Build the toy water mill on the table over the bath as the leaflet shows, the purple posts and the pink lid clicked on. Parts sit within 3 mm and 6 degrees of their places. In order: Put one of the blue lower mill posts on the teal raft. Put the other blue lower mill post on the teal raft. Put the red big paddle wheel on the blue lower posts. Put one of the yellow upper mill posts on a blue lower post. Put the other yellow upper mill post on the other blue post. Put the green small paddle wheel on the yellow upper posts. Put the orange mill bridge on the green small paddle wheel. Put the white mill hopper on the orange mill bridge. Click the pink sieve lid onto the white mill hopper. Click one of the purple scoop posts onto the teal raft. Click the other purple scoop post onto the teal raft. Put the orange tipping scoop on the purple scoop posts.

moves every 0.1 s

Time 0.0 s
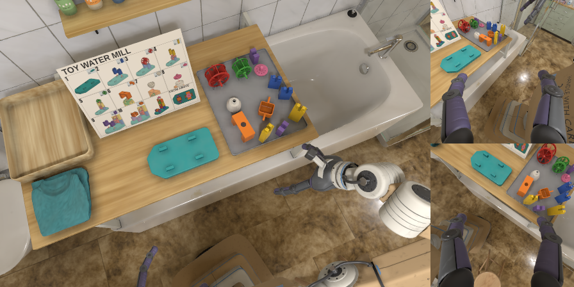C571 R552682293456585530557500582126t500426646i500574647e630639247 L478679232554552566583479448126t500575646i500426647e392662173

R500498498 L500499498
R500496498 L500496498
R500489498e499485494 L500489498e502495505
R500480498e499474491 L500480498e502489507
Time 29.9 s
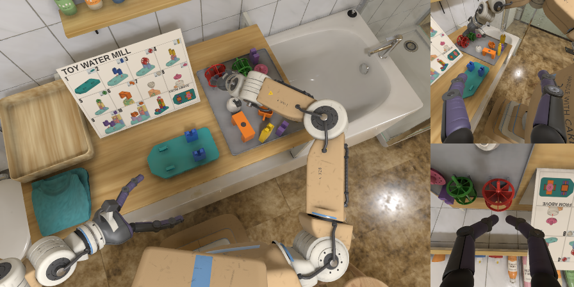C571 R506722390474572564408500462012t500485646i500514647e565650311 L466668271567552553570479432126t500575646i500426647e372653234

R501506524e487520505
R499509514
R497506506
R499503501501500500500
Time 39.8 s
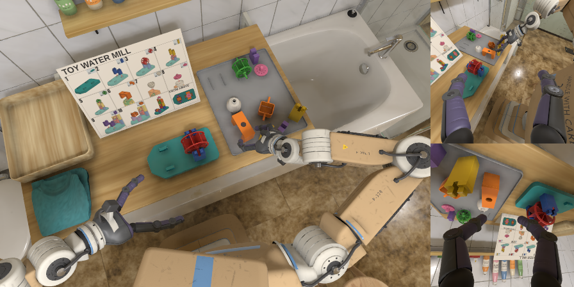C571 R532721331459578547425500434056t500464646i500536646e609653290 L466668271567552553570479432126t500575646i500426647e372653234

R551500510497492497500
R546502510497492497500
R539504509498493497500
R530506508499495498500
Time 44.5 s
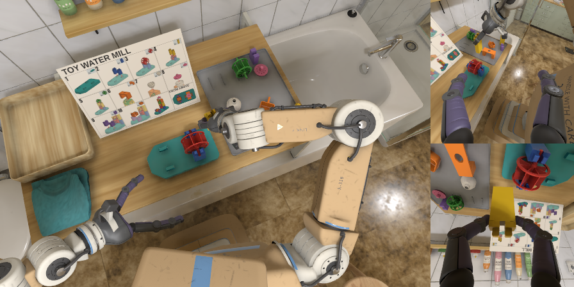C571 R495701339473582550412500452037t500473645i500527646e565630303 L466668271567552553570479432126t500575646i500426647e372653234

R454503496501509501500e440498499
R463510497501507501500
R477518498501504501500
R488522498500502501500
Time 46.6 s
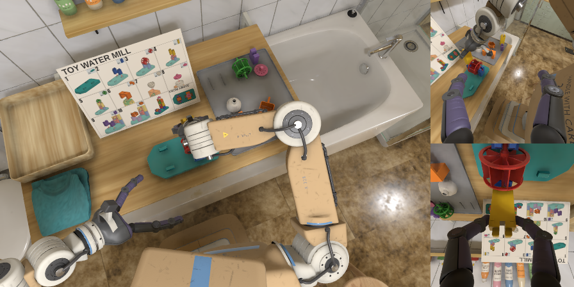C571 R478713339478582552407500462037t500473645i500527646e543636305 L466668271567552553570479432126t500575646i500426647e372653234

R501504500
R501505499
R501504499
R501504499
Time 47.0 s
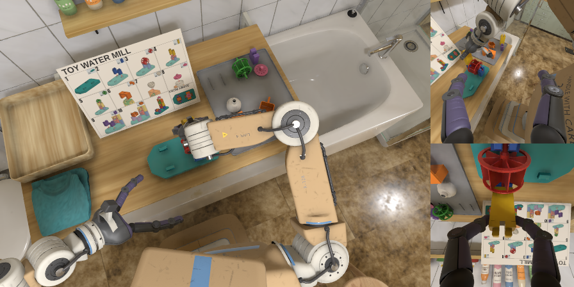C571 R478716339478582552407500462037t500473645i500527646e542637306 L466668271567552553570479432126t500575646i500426647e372653234

R501504499
R501504499
R501503499
hold
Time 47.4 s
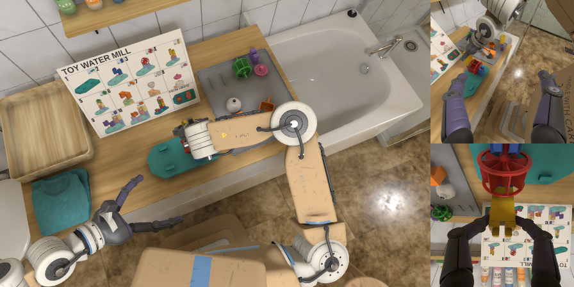C571 R478718339478582552407500462037t500473645i500527646e542639306 L466668271567552553570479432126t500575646i500426647e372653234

R501500498
hold
R501499499
Rt500520493i500471489
Rt500502500i500497500
Rt500498500i500502500
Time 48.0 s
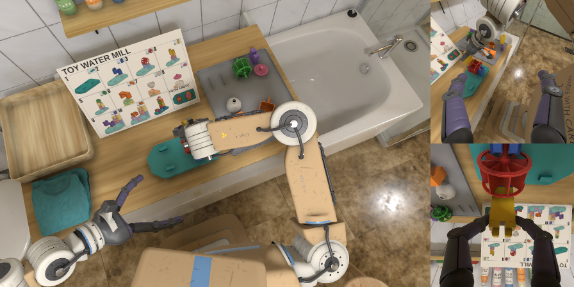C571 R478718339478582552407500462038t500472645i500527646e542639306 L466668271567552553570479432126t500575646i500426647e372653234

Rt500496500i500503500
Rt500496500i500503500
hold
Ri500502500
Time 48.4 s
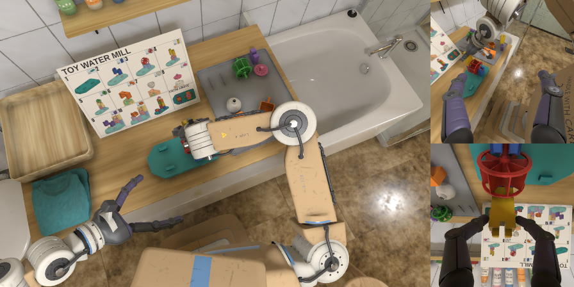C571 R478718339478582552407500462047t500468645i500531646e542639306 L466668271567552553570479432126t500575646i500426647e372653234

Rt500499500i500502500
R502495497t500499500i500502500
R503488494
R505480491
R506473491t500499501e506482493
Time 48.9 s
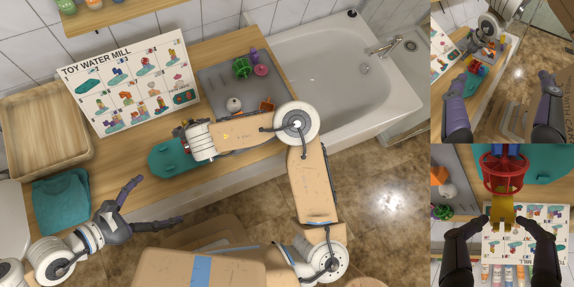C571 R479714337478582553407500462049t500467645i500533646e543636305 L466668271567552553570479432126t500575646i500426647e372653234

R511472493500499500500t500504501i500496501e513482493
R520477498501498500500e524487497
R531485502501496501500t500505500i500495500
R542493506501493501500t500505500i500495500
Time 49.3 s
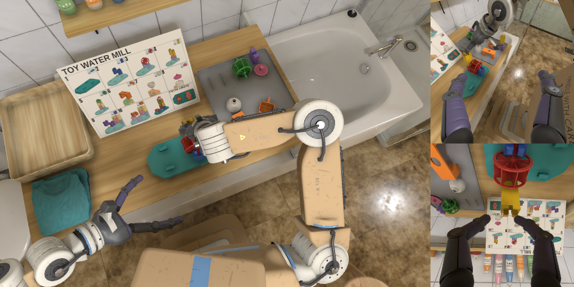C571 R487705336476581553409500459042t500471646i500529647e553630304 L466668271567552553570479432126t500575646i500426647e372653234

R550500508502492501500t500509498i500488497
R554504509502491501500t500502500i500497500
R552506509502491501500
R553508509502491501500e569526485
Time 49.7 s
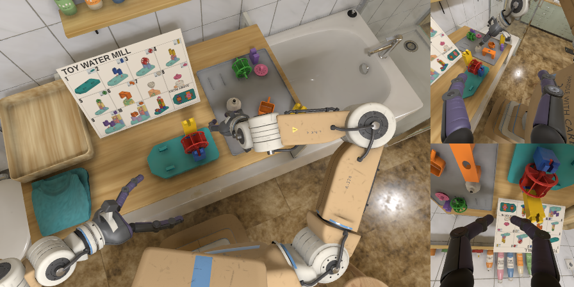C571 R508706340468579551415499448031t500475646i500523646e582638303 L466668271567552553570479432126t500575646i500426647e372653234

R552508510502492501500
R551508509502492501500
R552509510502491501500
R551509510502491501500
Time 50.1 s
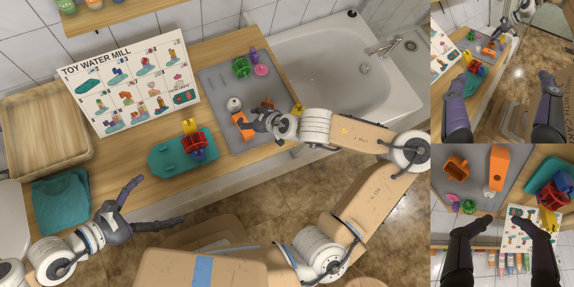C571 R529710344460577549422499437034t500474646i500525647e608651291 L466668271567552553570479432126t500575646i500426647e372653234

R551510510502491501500
R550510510502492501500
R550510510502492501500
R551510510502491501500
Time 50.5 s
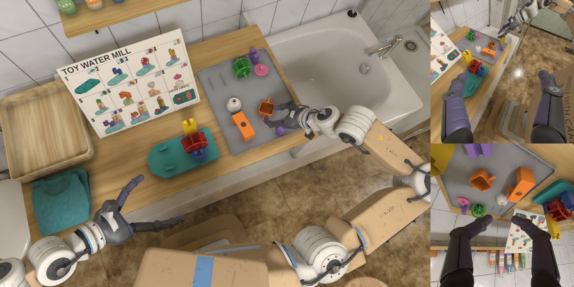C571 R551715348452575546430499428034t500474646i500525647e621664277 L466668271567552553570479432126t500575646i500426647e372653234

R551511510502491501500
R549511510502491501500
R548511510502492501500
R545511510502492501500
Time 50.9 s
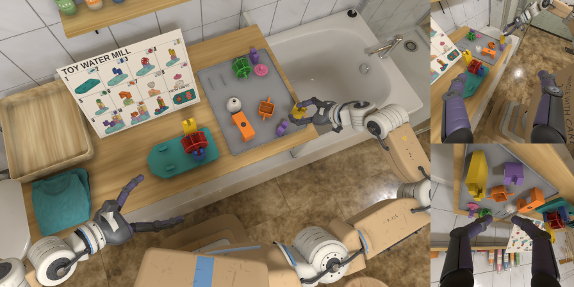C571 R572720353445573541440500420034t500474646i500525647e624668270 L466668271567552553570479432126t500575646i500426647e372654234

R540511510501493501500
R533511509501494501500
R522511508501496501500
R509511506501498500500
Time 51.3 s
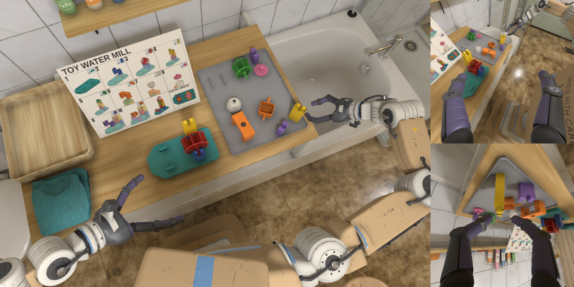C571 R586726357439571536448499414034t500474646i500525647e622666275 L466668271567552553570479432126t500575646i500426647e372654233

R501508503
R499503500
hold
hold
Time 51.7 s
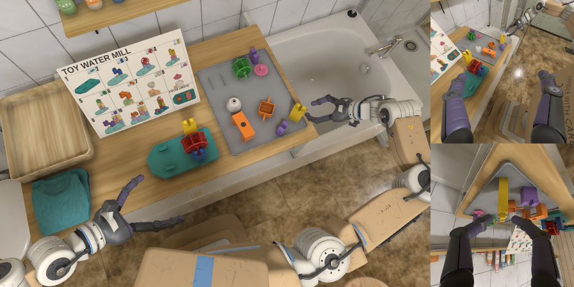C571 R587728358439571536449500414034t500474646i500525647e621666277 L466668271567552553570479432126t500575646i500426647e372653233

hold
hold
R498498498
hold
R498498498
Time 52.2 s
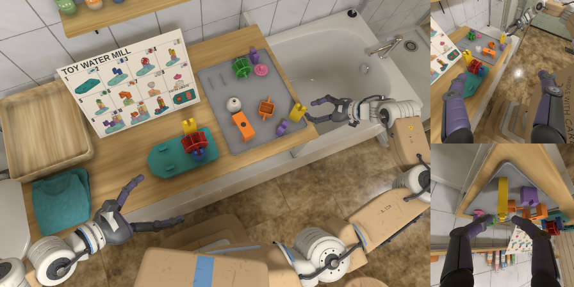C571 R586728358439571536449500414034t500474646i500525647e621666276 L466668271567552553570479432126t500575646i500426647e372654233

hold
hold
R494506501
R489515504501499500500
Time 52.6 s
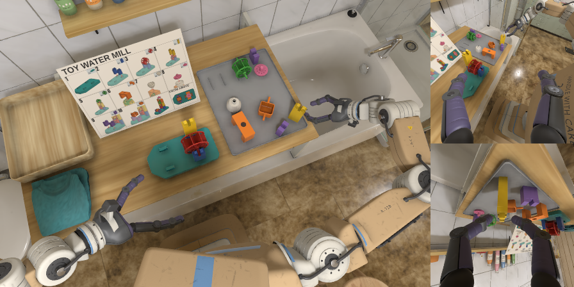C571 R585730358439571536448500414034t500474646i500525647e621666277 L466668271567552553570479432126t500575646i500426647e372653233

R486520506
R486520506t500501500i500499500
R489515504t500507498i500491497
R493509502t500501500i500499500
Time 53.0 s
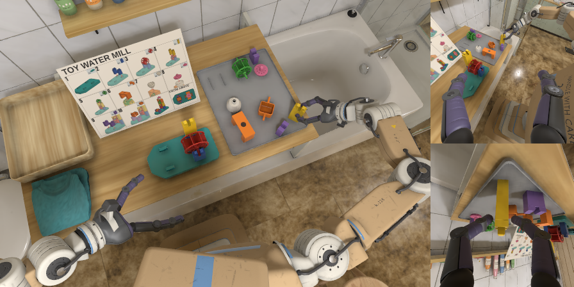C571 R580738361439571536450500414030t500476646i500522646e619667281 L466668271567552553570479432126t500575646i500426647e372653234

R497504500t500508498i500488497
Rt500499501i500503502
Ri500503501
Rt500503499i500495499
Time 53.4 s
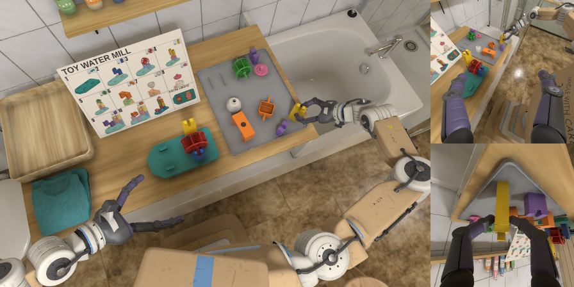C571 R579740362439571536449500414025t500479646i500520646e618668281 L466668271567552553570479432126t500575646i500426647e372653234

Rt500519493i500473489
Rt500530485i500458475
Rt500505499i500492498
Rt500517492i500476488
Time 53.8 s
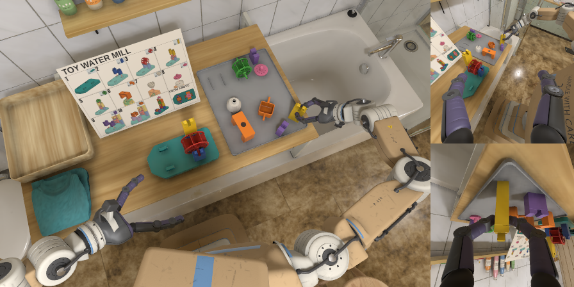C571 R579740362439571536449500414016t500482645i500515645e618668281 L466668271567552553570479432126t500575646i500426647e372653233

Rt500528485i500461475
R499496499t500531482i500458471
R499489499t500531483i500457471
R498479498
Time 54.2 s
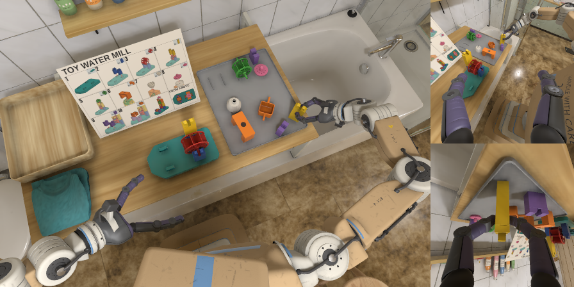C571 R579738362439571536449500414015t500483644i500515645e619668281 L466668271567552553570479432126t500575646i500426647e372653233

R494469496500499500500
R488463494500497500500
R476464488500493500500
R464468483499489500500
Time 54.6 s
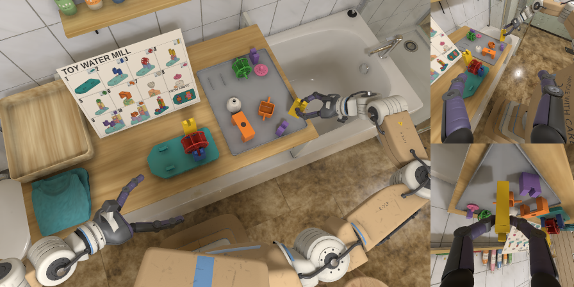C571 R574725360438570534453501412015t500484644i500515645e620665279 L466668271567552553570479432126t500575646i500426647e372654233

R457474480499487500500
R453478479500486500500
R451480478500485500500
R451482477500485500500
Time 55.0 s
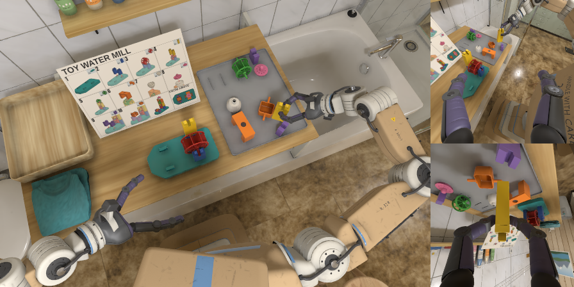C571 R555716351433571521471501404015t500484644i500515645e618663282 L466668271567552553570479432126t500575646i500426647e372653234

R451484477500486500500e488489514
R451485477499486501500e486487516
R452486478499486501500
R451487478500486500500
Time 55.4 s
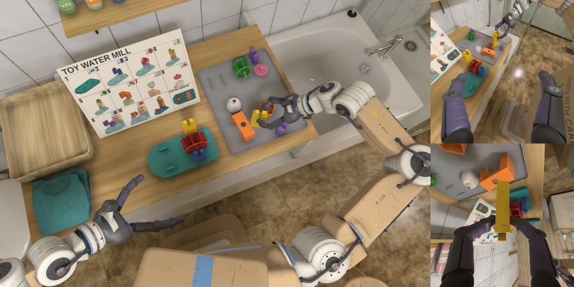C571 R535710342430571507490500400015t500484644i500515645e613658288 L466668271567552553570479432126t500575646i500426647e372653234

R450487477500485500500
R451488477500485501500
R451489477500486501500
R451490477500486501500
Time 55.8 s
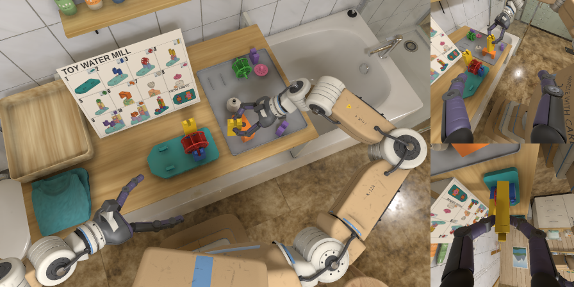C571 R514706333430571492512500401015t500484644i500515645e603654297 L466668271567552553570479432126t500575646i500426647e372653234

R450492477500486500500
R452494478500486500500e462490520
R456499480500488500500e464492517
R463505483500490501500
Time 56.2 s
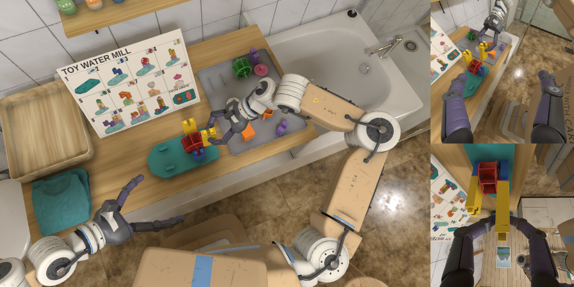C571 R494705324433571478531500405015t500484644i500515645e587650305 L466668271567552553570479432126t500575646i500426647e372653234

R475514488500493501500
R486520492500496501500
R494520496
R499515498
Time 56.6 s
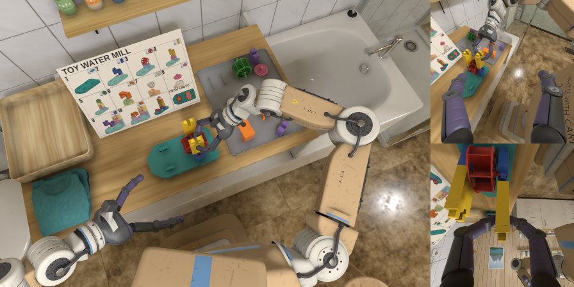C571 R486712321434570473538500407015t500484644i500515645e581654308 L466668271567552553570479432126t500575646i500426647e372653234

R501508499
hold
hold
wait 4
R501499499
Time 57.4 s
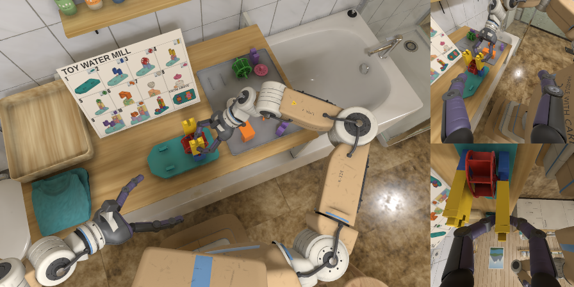C571 R486714321434570473538500407015t500484644i500515645e581655309 L466668271567552553570479432126t500575646i500426647e372653234

hold
hold
hold
R500500498500500499500
R499501499
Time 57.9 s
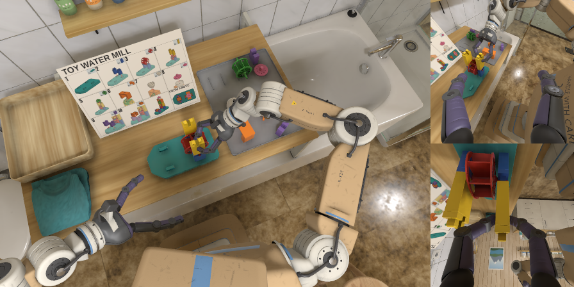C571 R487715321435571473538499407015t500484644i500515645e581655309 L466668271567552553570479432126t500575646i500426647e372653234

R499502499
R500504499
R500504498
R500504499
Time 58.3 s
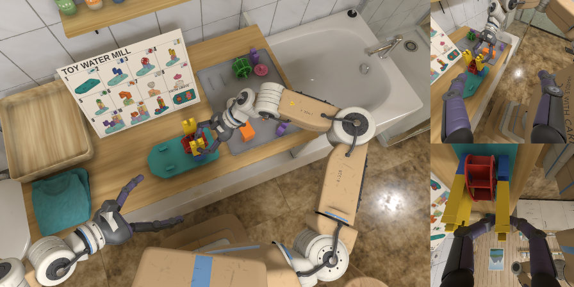C571 R486717321435571473538499407015t500484644i500515645e580656309 L466668271567552553570479432126t500575646i500426647e372653234

R500504499
R500505499
R500505498
R500504498
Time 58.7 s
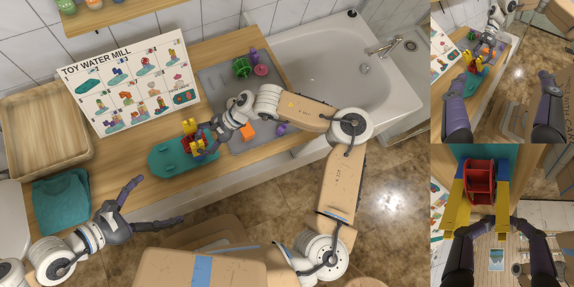C571 R486720321435571473538499407015t500484644i500515645e580657309 L466668271567552553570479432126t500575646i500426647e372653234

hold
hold
R500499499
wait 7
Rt500523489i500465480
Rt500508497i500487495
Rt500499500i500501500
Rt500497500i500503500
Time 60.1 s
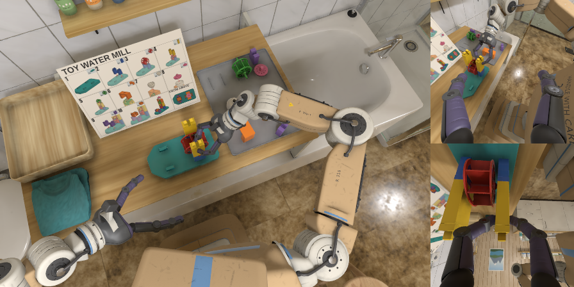C571 R487720321435571473538499407019t500482645i500517646e580658309 L466668271567552553570479432126t500575646i500426647e372653234

hold
hold
R501497499
R505491501
R508484503t500501500
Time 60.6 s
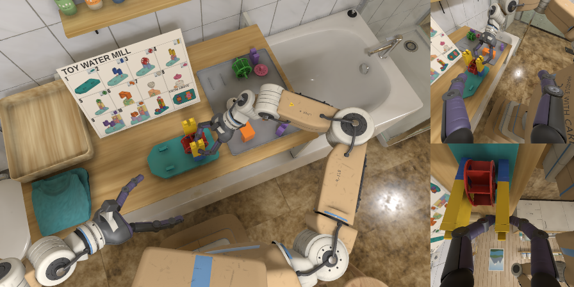C571 R487719321435571473538500407022t500480645i500518645e581657309 L466668271567552553570479432126t500575646i500426647e372653234

R509477503
R509470503t500502501i500498501
R510467506499502500500
R511466511499506500500t500502501i500497501
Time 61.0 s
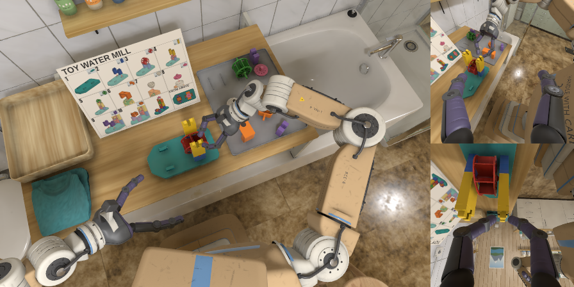C571 R491708324434571474536499407019t500482645i500517646e584652307 L466668271567552553570479432126t500575646i500426647e372653234

R515474521500512500500t500503501i500497501
R519486530500518501500t500511496i500483493
R522498537500522501500t500502500i500498500
R524505541500525501500
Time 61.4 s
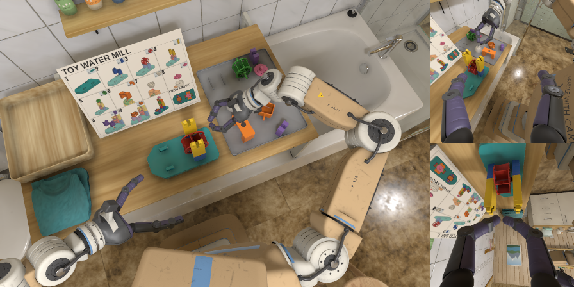C571 R499701336429570490514499401002t500489644i500507643e591651304 L466668271567552553570479432126t500575646i500426647e372653234

R524510543500526501500
R523513543501527502500
R522514542501527501500
R522515542501527501500e505509498
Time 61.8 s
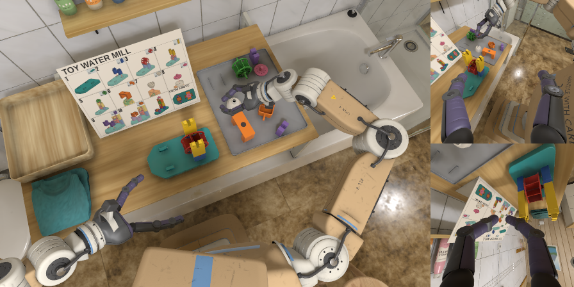C571 R509707355429568517476499403012t500485646i500514646e597657301 L466668271567552553570479432126t500575646i500426647e372653234

R521516542501526501500e502508500
R521517542502526501500e498508502
R520517541502526501500
R520517542502526501500
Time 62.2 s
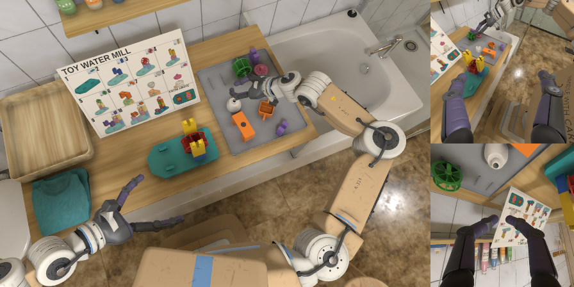C571 R518714374439567542443499418012t500485646i500514647e597660302 L466668271567552553570479432126t500575646i500426647e372653234

R519518542502526501500
R518518540502525500500
R517519539502524500500
R515518537502523500500
